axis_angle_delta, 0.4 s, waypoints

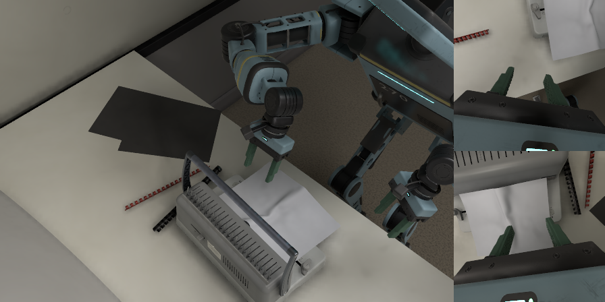R 574 -148 888, 34 0 -94, 0 -100 0, 64. L 478 176 892, 37 -21 -90, -49 -87 0, 60. Camera 1242 394 1988, -46 -45 -77, -70 71 0

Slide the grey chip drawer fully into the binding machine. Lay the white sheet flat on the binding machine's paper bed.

right position: -3.2 -9.5 0.1; rotation: 0.05 -0.14 0.99 9.0
left position: 0.0 0.0 0.0
